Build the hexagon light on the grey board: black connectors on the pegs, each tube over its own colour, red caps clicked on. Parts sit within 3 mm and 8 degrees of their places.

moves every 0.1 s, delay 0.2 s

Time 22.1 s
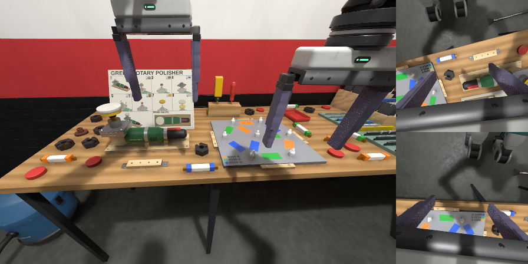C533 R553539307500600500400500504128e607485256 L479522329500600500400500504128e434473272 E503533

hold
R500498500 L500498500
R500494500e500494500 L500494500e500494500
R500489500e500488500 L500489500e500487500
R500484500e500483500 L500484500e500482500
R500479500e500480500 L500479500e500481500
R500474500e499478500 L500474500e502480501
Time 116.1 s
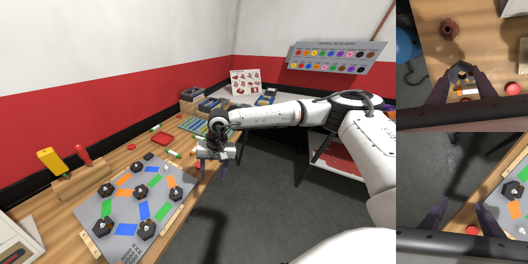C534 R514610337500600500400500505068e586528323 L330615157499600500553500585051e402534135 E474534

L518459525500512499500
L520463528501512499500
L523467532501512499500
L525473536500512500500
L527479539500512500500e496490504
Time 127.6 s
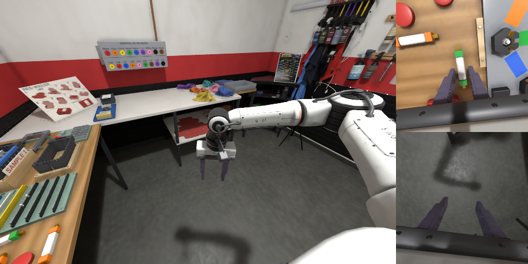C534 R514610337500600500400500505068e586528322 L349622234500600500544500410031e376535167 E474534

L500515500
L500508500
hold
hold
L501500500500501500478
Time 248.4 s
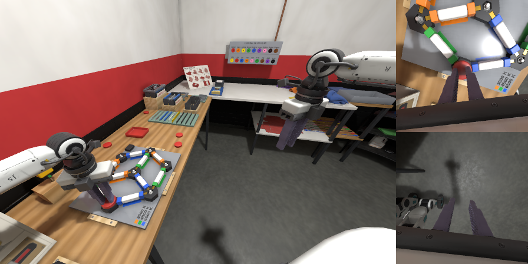C534 R577573344500600500593500537035e620506282 L414617317500600500596500528018e387546247 E474534

hold
hold
L500513500
L500508500
L500503500
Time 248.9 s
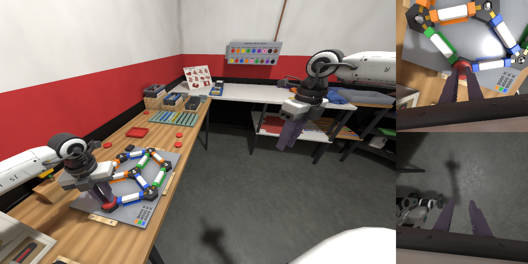C534 R577573344500600501593500537035e620506283 L414617317500600500596500528018e387547248 E474534

L500499500
L500501501
L500505501
L500509500
L500514500
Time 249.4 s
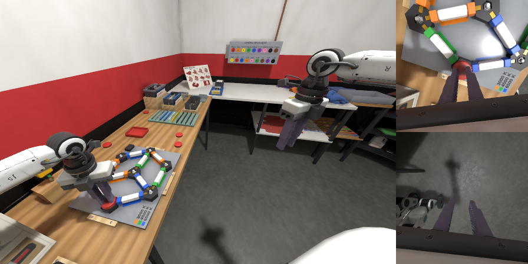C534 R577573343500600500593500537035e620506282 L414617317500600500596500528018e387546247 E474534

L500518500
L500522500
L500523500
hold
hold
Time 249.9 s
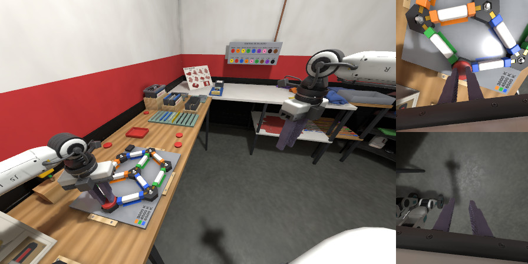C534 R577573344500600501593500537035e620506283 L414618318500600501596500528018e387547248 E474534

L499505497
L497488492499501499540
L491474478500503500540
L486466464501506500540
L483472455500507500540
L481479454500507500540
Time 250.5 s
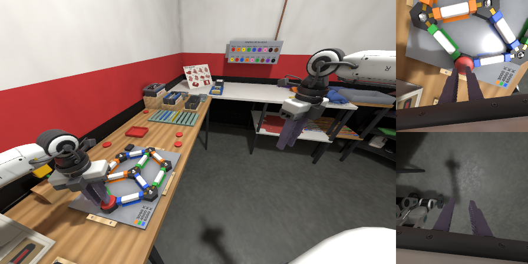C534 R577573343500600500593500537035e621505282 L413612312500600500597500526018e384544242 E474534

L480486452499507500523
L479490449499507500500
L479492449499506499500
L479493449499506499500
L479493449499507500500
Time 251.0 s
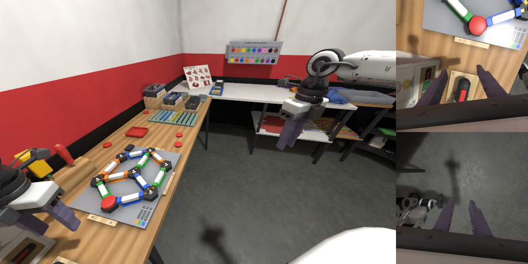C534 R577573343500600500593500537035e620506282 L402601286499600501599500513071e372539217 E474534

L480493449499507500500
L480493450499507500500
L480494452499506500500
L484495461499505500500
L490497473499504500500
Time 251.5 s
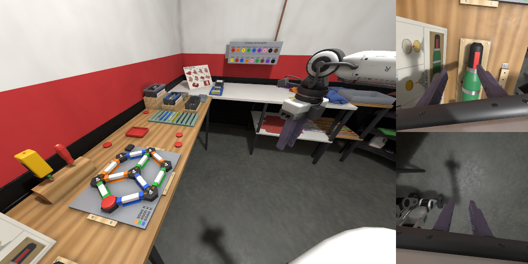C534 R577573343500600500593500537035e621506282 L391597258500600501600500500071e371536185 E474534

L494499486
L498500496
hold
hold
hold
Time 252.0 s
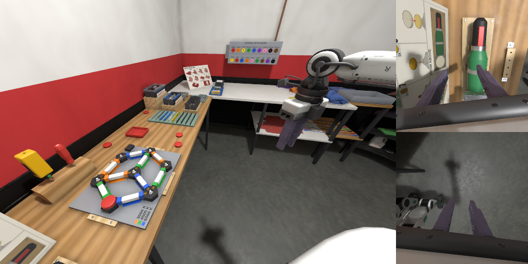C534 R577573343500600500593500537035e621506282 L386595245500600500600500494071e375535171 E474534

B500500494
B500500484
B500500473
R501500500 L501500501 B500500462
B500500452
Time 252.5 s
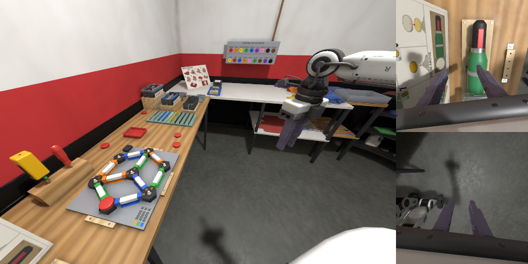C534 R577573343500600500593500537035e621506282 L386595245500600500600500494071e375535171 E474534

R501500500 B500500444
B500500437
R501501499 L500500501 B500500431
B500500427
B500500425
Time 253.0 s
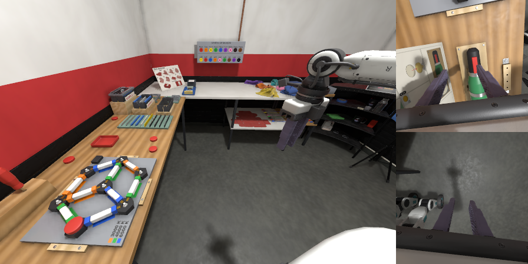C534 R577573343500600500593500537035e621506282 L386595245500600500600500494071e374535171 E474534

B500500424
B500500425
B500500428
B500500432
B500500437
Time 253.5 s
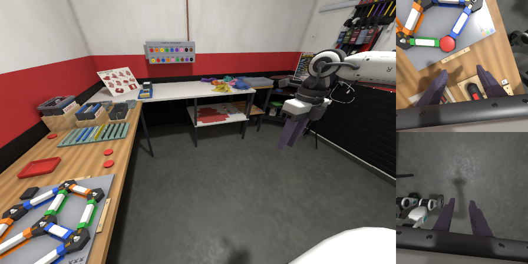C534 R577573343500600500593500537035e621506281 L386595246500600500600500494071e374535172 E474534

B500500445
L500500499 B500500454
R499500500 B500500463
B500500473
B500500484
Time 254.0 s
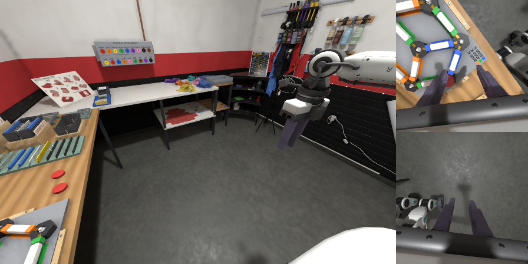C534 R577573343499600500593500537035e621506281 L386595245500600500600500494071e374535172 E474534

R499500501 L499500499
B503500501
B509500502
B514500502
B519500503
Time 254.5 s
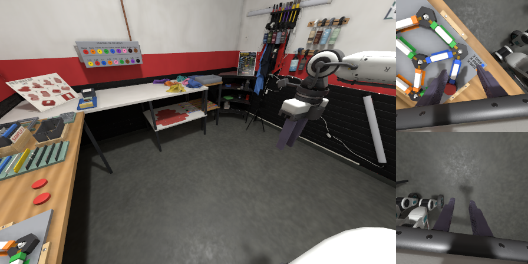C534 R577573344500600500593500537035e620506282 L386595245500600500600500494071e374535171 E474534

R500500500 B525500504
B530500504
B534500504
B538500505
B543500506
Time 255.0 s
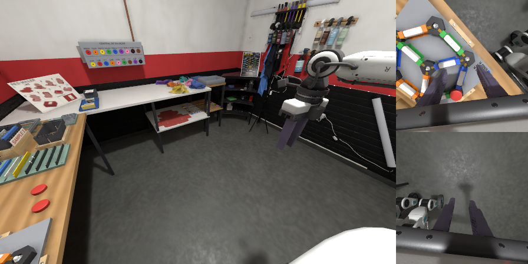C534 R577573344500600500593500537035e619506284 L386595245500600500600500494071e374535173 E474534

B547501507
B551501508
B554500508
B558500508
B561501509
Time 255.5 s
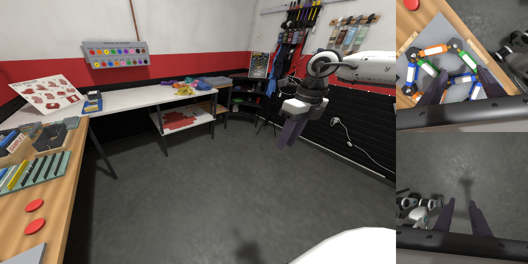C534 R577573343500600500593500537035e619506285 L386595245500600500600500494071e373535173 E474534

B563501510
B566500510
B568500510
B570501510
B571501510
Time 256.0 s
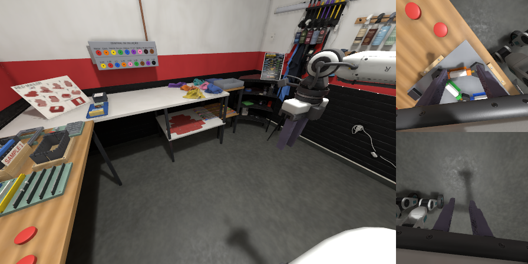C534 R577573344500600500593500537035e621506282 L386595245500600500600500494071e375535171 E474534

B571501510
B572501510
B572501511
B572500511
B572500510
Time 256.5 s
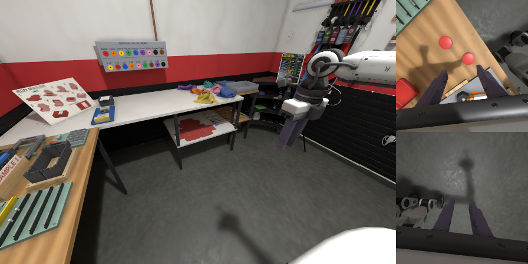C534 R577573343500600500593500537035e620506282 L386595245500600500600500494071e374535171 E474534

B571501510
B569501510
B567501510
B565500510
B562500509
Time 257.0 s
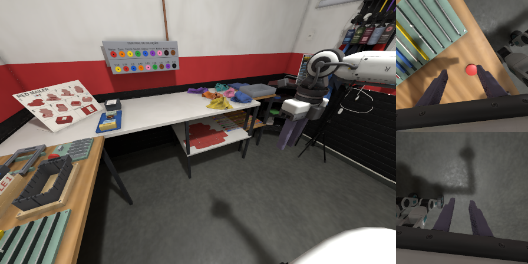C534 R577573343500600500593500537035e621506282 L386595245500600500600500494071e375535171 E474534

B559500508
B556501508
B553501508
B550500507
B546500507
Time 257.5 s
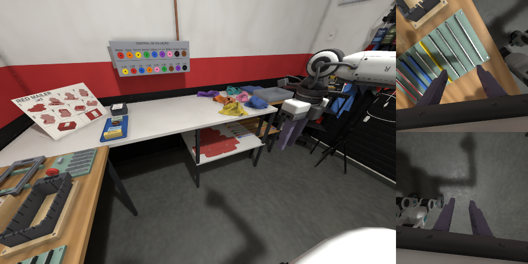C534 R577573343500600500593500537035e620506282 L386595245500600500600500494071e374535171 E474534

B541500506
B536500505
B532500505
B527501504
B522500503
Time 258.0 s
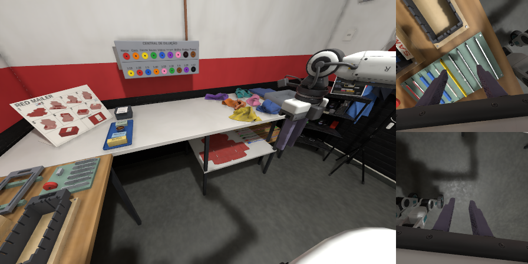C534 R577573343500600500593500537035e621506282 L386595245500600500600500494071e375535171 E474534

B517500503
B512500502
B507500501
B502500497
B500500484
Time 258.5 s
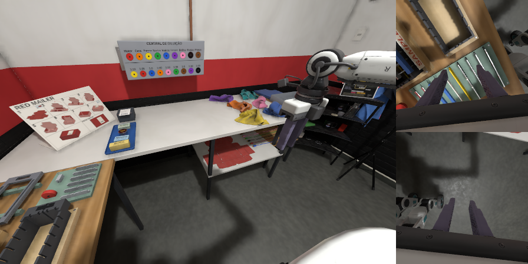C534 R577573343500600500593500537035e620506282 L386595245500600500600500494071e374535171 E474534

B500500469
R501500500 L501500501 B500500461
B500500466
B500500482
R499500500 L499500499
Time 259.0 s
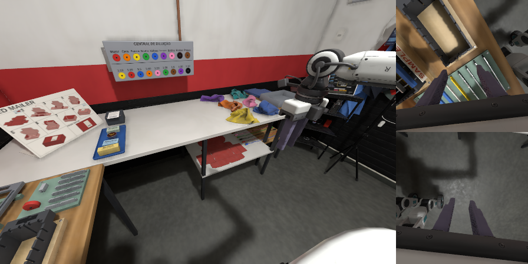C534 R577573343500600500593500537035e621506282 L386595245500600500600500494071e374535171 E474534

hold
hold
hold
hold
hold
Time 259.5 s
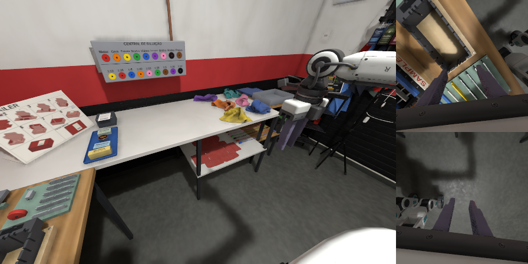C534 R577573343500600500593500537035e621506282 L386595245500600500600500494071e374535171 E474534

L489503485500502500500
L478506470500505500500
L471507462500506500500
L468507459500507500500
L466507458500507500500
L464507459500507500500e522496471
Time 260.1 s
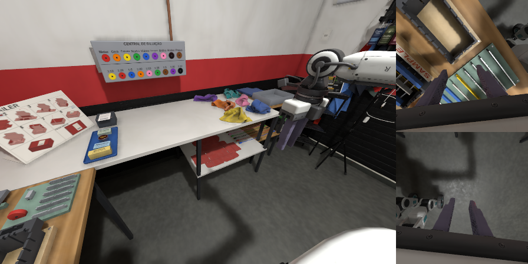C534 R577573344500600500593500537035e620506282 L378597234500600500599500488071e380533159 E474534

L462507460500508501500e519497478
L461507462500508501500e514498485
L460506463499507500500e510499489
L459505465499507501500e505499495
L456504468499508501500
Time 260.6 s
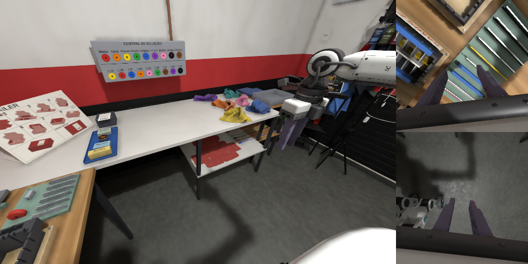C534 R577573343500600500593500537035e621505282 L360601214500600501597500476071e392530144 E474534

L454503471500508501500
L452504475500508501500
L452506478500508501500
L455515479499507501500e483508519
L459525477499507501500
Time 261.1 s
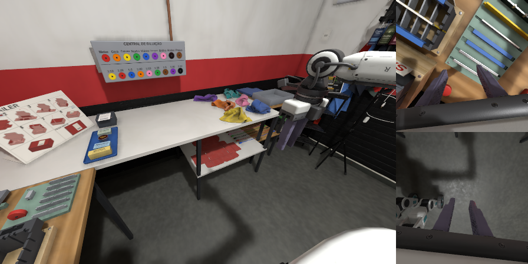C534 R577573343500600500593500537035e621506282 L335604195500600501593500462071e390530146 E474534

L464533477500508501500
L470536478500507501500
L477530482500506501500
L483521488499504501500
L491511494499502501500
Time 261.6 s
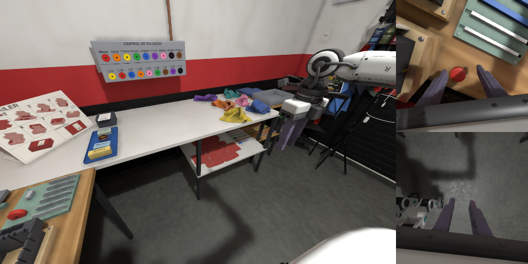C534 R577573343500600500593500537035e621506282 L313616182501600501586500450071e381534158 E474534

hold
hold
hold
L498509503
L496517504
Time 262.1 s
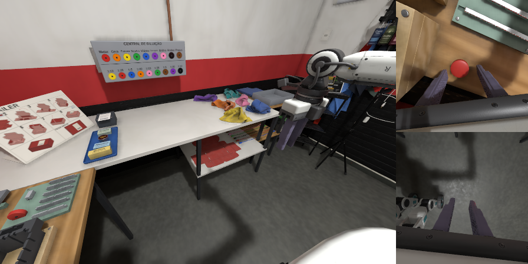C534 R577573343500600500593500537035e620506282 L307623177500600500584500445071e378536163 E474534

L497513503
hold
hold
L501499500500500500467
L500500500
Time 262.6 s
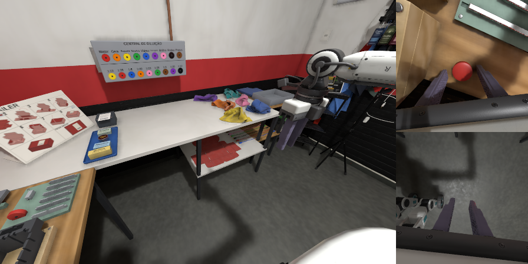C534 R577573343500600500593500537035e621506282 L306628178500600500584500445071e376537166 E474534

hold
hold
hold
hold
hold
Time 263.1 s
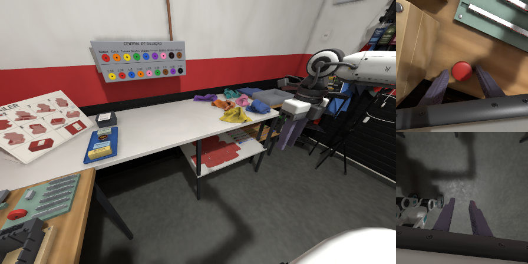C534 R577573343500600500593500537035e621506282 L306628178500600500584500445054e376537166 E474534

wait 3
L502485501
L506470504
L519466509
L532471514
L538477518e521494469
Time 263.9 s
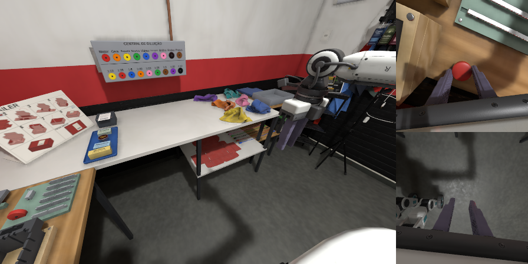C534 R577573343500600500593500537035e621506282 L307622179500600500584500445048e378535162 E474534

L542483520e520496474
L544490522e519496478
L545495522e515497483
L546497522
L546499522
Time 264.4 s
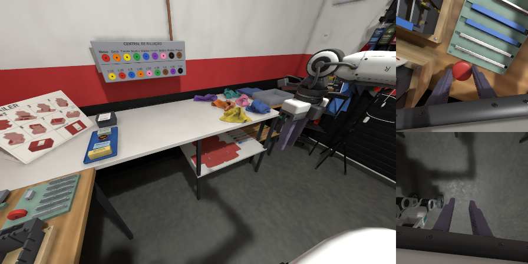C534 R577573343500600500593500537035e620506282 L328610189498600500584501445048e390531146 E474534

L545499522
L543499521
L534500516e504501497
L524500511
L513500506
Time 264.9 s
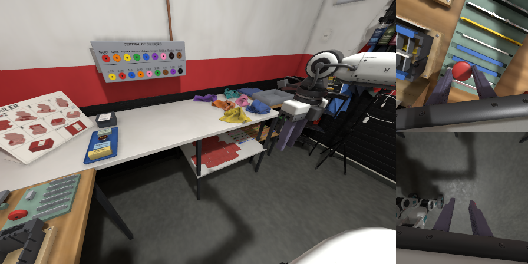C534 R577573343500600500593500537035e621506282 L352609201499600500584501445048e396530140 E474534

L504500502
hold
hold
hold
hold
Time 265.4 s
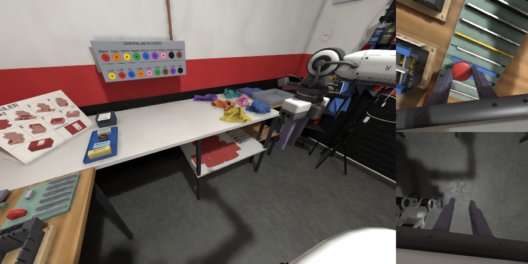C534 R577572343500600500593500537035e620505282 L358608204500600500584500445048e397529140 E474534

B497500499
B487500496
B472500492
B459500489
B449501486
B443501484
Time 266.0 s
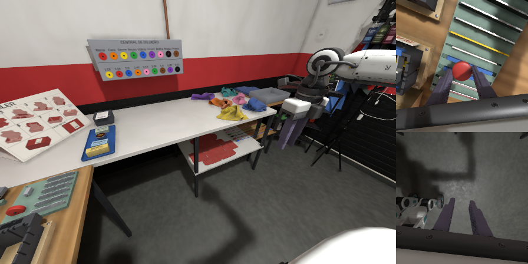C534 R577572343500600500593500537035e619505284 L358608203500600499584500445048e396529141 E474534

B441501484
B443501484
B448501485
B457500488
B469500491
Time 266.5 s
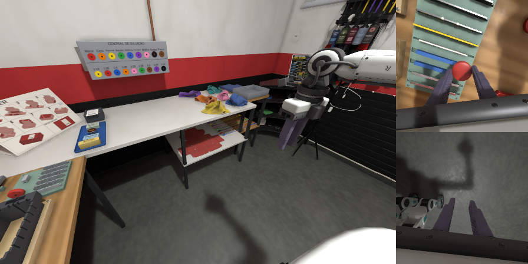C534 R577572344500600500593500537035e620506282 L358608204500600500584500445048e396529140 E474534

B482500495
B492500500
B490500511
B478500524
R500499498 B463499537
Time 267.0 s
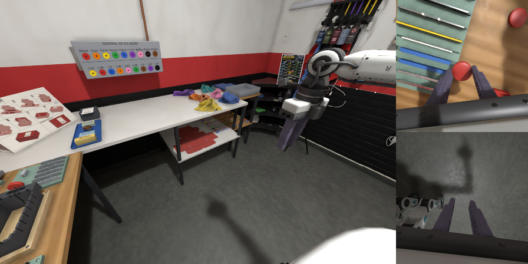C534 R577572343500600500593500537035e621506282 L358608204500600500584500445048e396529140 E474534

L501499496 B452498547
R500499499 B444497555
B441497559
L501500499 B441497559
B445497555
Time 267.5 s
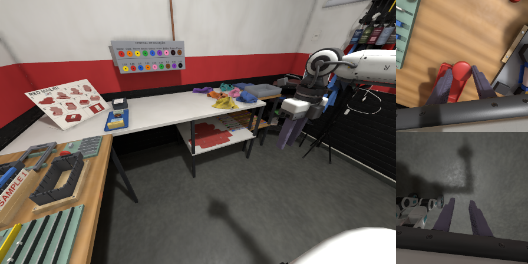C534 R577572344500600500593500537035e620505283 L358608203500600500584500445048e394529145 E474534

B453498547
B464498537
L499500502 B476499525
R500501501 L499500503 B489500512
R501501501
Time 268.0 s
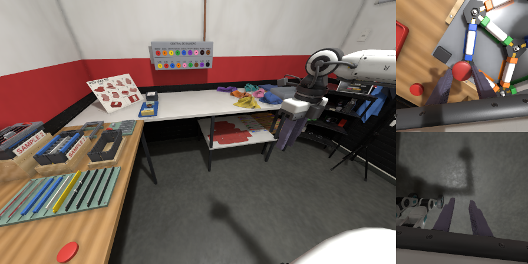C534 R576572344500600500593500537035e620505283 L358608203500600501584501445048e396529142 E474534

hold
L500500501
hold
hold
hold
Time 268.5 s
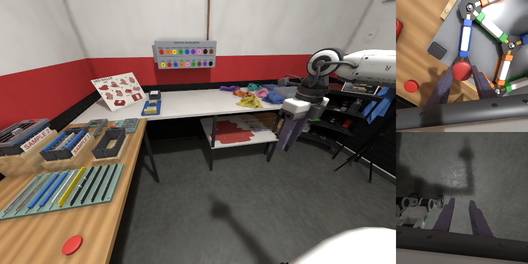C534 R577572344500600500593500537035e620505282 L358608204500600500584500445048e396529140 E474534

hold
L500508500
L500515500
L500515501
L500511501
hold
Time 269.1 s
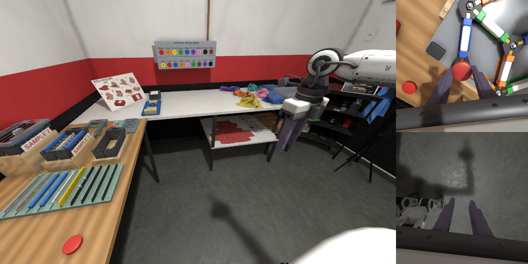C534 R577572344500600500593500537035e620505282 L358611204500600500584500445048e396529140 E474534

L500501500
hold
hold
L499503500
L498505500
L499506500
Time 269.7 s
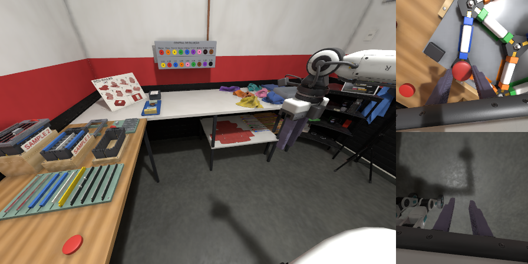C534 R577572344500600500593500537035e620505282 L358614204500600500584500445048e395529141 E474534

L500506499
L500506500
L500505500
hold
L499501500
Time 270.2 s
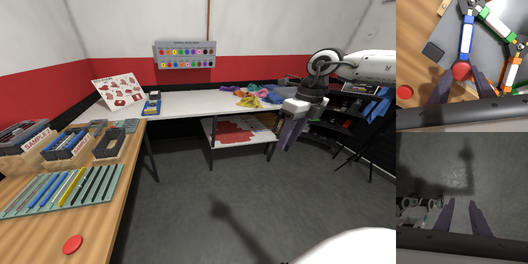C534 R577572344500600500593500537035e620505282 L358617204500600500584500445048e394529142 E474534

hold
hold
L499500500500500500510
hold
hold
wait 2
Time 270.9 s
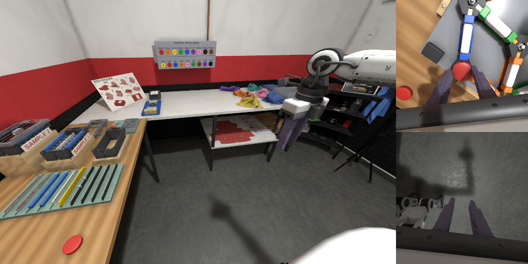C534 R577572344500600500593500537035e620505282 L358618204500600500584500445048e394529142 E474534

hold
L501499500
L501495500
L500493500
L500494500
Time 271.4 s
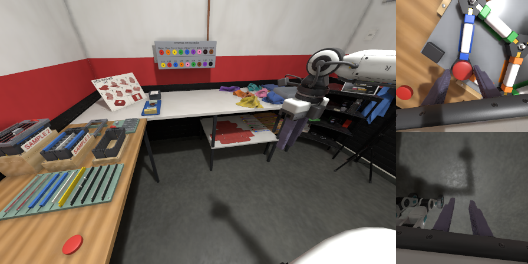C534 R577572344500600500593500537035e620505282 L358617204500600500584500445058e394529142 E474534

L500496500
hold
hold
L501500500500500500460
hold
L500500500
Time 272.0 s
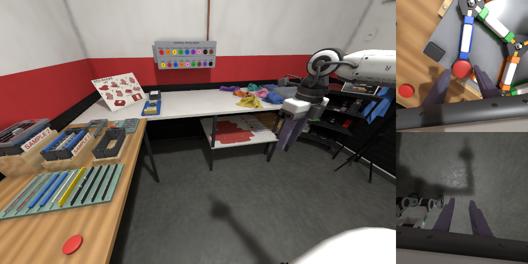C534 R577572344500600500593500537035e620505282 L358615204500600500584500445058e395528141 E474534

hold
hold
hold
L500501500
L500504500
L500507500
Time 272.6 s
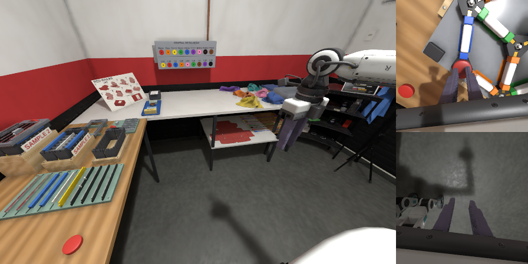C534 R577572344500600500593500537035e620505282 L358615204500600500584500445018e395528141 E474534

L500508500
L500510500
L500515500
L500517500e498505501
L500518500
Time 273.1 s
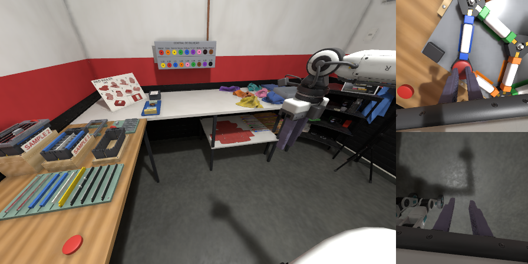C534 R577573344500600500593500537035e620506282 L357617204499600500584500445018e394528142 E474534

hold
hold
L497503501500499500540
L490489502500498500540
L472484508500496500540
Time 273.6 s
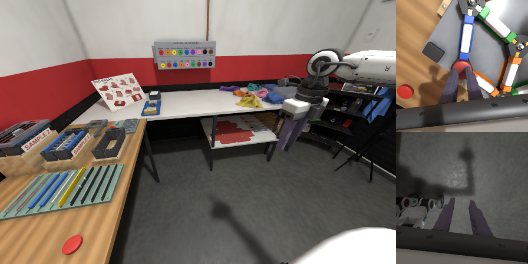C534 R577573344499600500593501537035e619506282 L357617204499600500584500445018e393529142 E474534

L459488512500494500540
L451495515500493500526
L448500514500493501500
L449504514500493501500
L450507514500493501500
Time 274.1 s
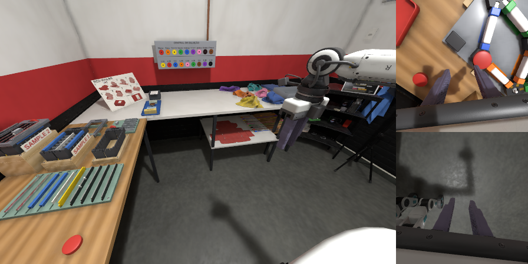C534 R577572344500600500593500537035e620505282 L344612208500600500588499452057e386531150 E474534

L453515513500493501500
L457522512500493501500
L466522509500494502500
L477517506500496502500
L489510502
